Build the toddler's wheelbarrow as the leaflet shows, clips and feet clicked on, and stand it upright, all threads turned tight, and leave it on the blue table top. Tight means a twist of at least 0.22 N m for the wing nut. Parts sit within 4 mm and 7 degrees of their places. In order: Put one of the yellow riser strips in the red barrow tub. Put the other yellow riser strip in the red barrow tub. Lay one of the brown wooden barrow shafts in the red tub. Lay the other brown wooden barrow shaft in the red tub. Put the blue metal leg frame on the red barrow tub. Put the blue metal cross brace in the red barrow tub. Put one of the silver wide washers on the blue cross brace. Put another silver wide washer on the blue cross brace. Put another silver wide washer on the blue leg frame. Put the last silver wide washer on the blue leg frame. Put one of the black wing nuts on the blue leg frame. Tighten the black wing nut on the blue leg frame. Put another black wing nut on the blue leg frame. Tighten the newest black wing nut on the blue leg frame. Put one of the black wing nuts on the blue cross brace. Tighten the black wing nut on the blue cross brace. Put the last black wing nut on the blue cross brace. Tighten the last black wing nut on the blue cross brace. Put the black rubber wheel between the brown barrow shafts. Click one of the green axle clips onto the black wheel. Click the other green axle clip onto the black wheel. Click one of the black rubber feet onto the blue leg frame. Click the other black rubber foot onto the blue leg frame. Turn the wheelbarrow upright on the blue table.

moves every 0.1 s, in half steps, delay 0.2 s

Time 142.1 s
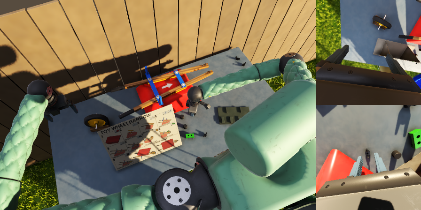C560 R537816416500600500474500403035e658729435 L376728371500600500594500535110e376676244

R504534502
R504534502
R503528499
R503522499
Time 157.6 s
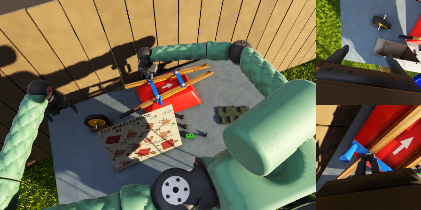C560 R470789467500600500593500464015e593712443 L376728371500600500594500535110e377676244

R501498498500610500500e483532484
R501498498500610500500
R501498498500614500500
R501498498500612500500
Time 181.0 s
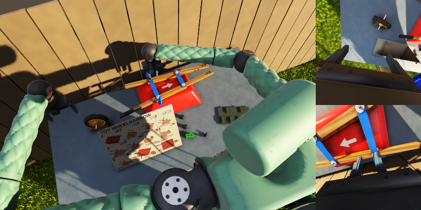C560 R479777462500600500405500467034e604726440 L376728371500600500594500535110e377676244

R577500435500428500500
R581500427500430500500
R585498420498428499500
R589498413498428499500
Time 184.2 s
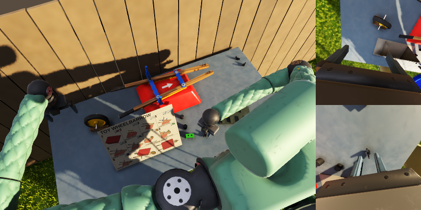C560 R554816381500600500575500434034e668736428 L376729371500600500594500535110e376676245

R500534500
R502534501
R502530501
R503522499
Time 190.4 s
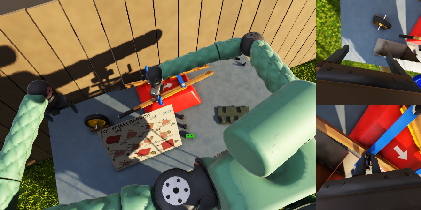C560 R483789433500600500533500594016e606704447 L376729371500600500594500535110e377676244

R504500497500614500500
R504500497500614500500
R504500497500614500500
R504500497500616500500
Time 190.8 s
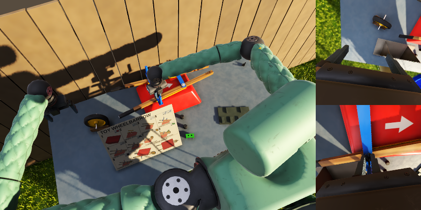C560 R483789433500600500592500540016e608710446 L376729371500600500594500535110e376676244

R504500497500616500500
R502500496500616500500
R502500496500618500500
R502500496500620500500
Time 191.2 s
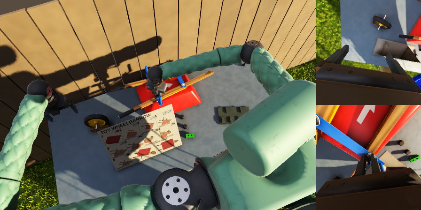C560 R484789433500600500591500459016e609716444 L376729371500600500594500535110e376676244

R502500496500618500500
R502500496500620500500
R502500496500620500500
R502500496500620500500
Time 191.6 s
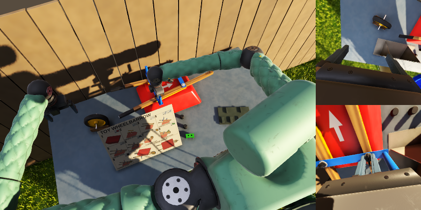C560 R484789433500600500530500405016e610723442 L376728371500600500594500535110e377676244

R502500496500622500500
R502500496500618500500e487556473
R502500496500620500500
R501500498500622500500
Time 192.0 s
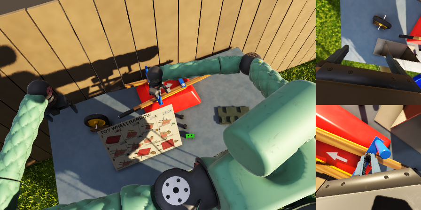C560 R484789433500600500447500415016e610732439 L376729371500600500594500535110e377676244

R501500498500620500500
R501500498500618500500
R501500498500622500500
R501500498500624500500
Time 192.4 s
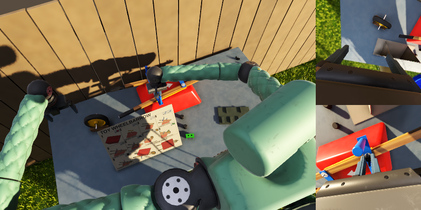C560 R484789433500600500401501484016e610742433 L376728371500600500594500535110e377676244

R501502498500626500500
R501502498500626500500
R501502498500600500500
R501502498500552500500
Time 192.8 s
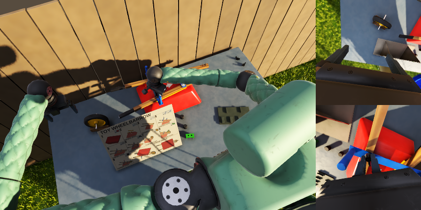C560 R483789433501600500424500565016e608753426 L376728371500600500594500535110e376676244

hold
hold
R503502499502502501526
hold
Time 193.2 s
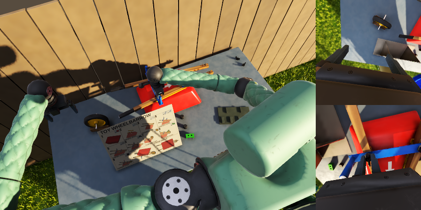C560 R483789433501600500460500592016e607759421 L376728371500600500594500535110e376676245

hold
hold
R504492497499492502500
R504482497499454502500
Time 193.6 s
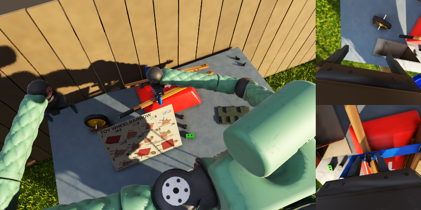C560 R483790433500600500461500592042e607759421 L376729371500600500594500535110e376676245

R503472499500412500500e494454533
R503468499500388500500
R501470498500384500500
R503480499500386500500
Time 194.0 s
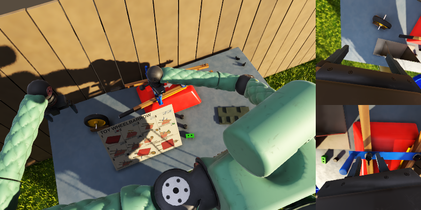C560 R483787433500600500434500575042e608755425 L376728371500600500594500535110e376676244

R503490499500384500500
R503496499500384500500
R503496499500384500500
R503496499500386500500
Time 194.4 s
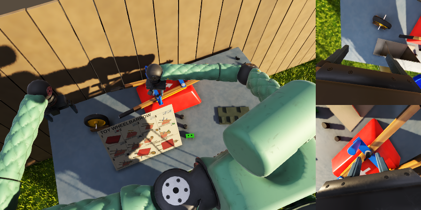C560 R483784432500600500400500500042e609742433 L376729371500600500594500535110e376676244

R503496499500384500500
R503496499498386499500
R503496499497384501500
R503496499499384502500
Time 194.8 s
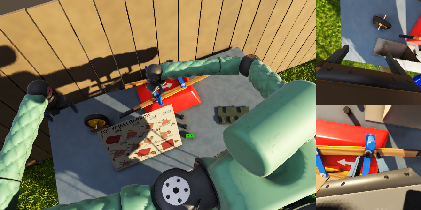C560 R483784433501600501433501426042e610732439 L376728371500600500594500535110e376676244

R503496499500382500500
R502496496500384500500e485472508
R502496496500386500500
R503498499500384500500
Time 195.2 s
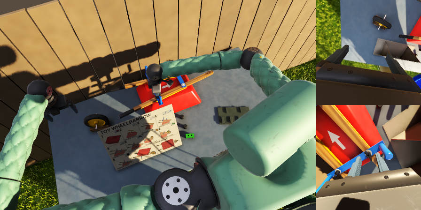C560 R483784433500600500512500401042e610722442 L376729371500600500594500535110e377676244

R503496499500384500500
R503496499497386501500
R503496499498386499500
R503498499500384500500
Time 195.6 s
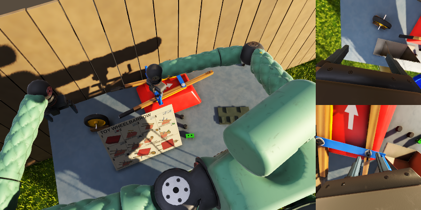C560 R483784433500600501582500443042e609715444 L376729371500600500594500535110e377676244

R502498496500386500500
R501496498500386500500
R503496499500386500500
R503498499500384500500
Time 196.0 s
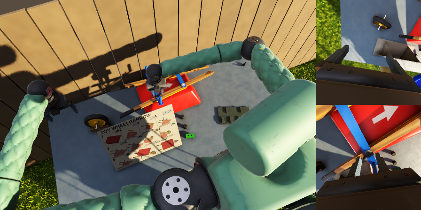C560 R483784432500600500597500523042e608709446 L376729371500600500594500535110e377676244

R503496499500382500500
R503496499500386500500
R503496499500392500500
R504496497498434499500
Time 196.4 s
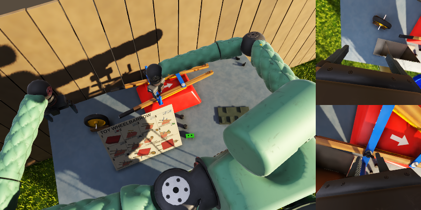C560 R483784432500600500548500588042e607703447 L376728371500600500594500535110e376676244

R504498497500474500500
R503496499500496500500
hold
hold
